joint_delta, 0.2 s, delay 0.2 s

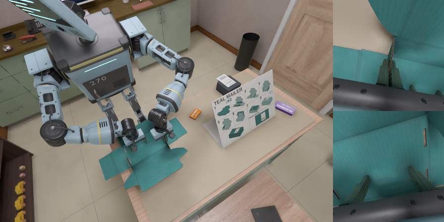R joints 100 14 -107 91 77 -71 83, 445 -23 23, 0 0 -100, -2 -100 0, 85. L joints 98 27 -93 90 70 -79 66, 529 121 72, 11 1 -99, 0 -100 -1, 3. Torso joints 442. Base. Camera 948 -18 917, -56 24 -79, 50 86 -10

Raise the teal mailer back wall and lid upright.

R488502495488492515498500 L476540460627394531609501 B500500500
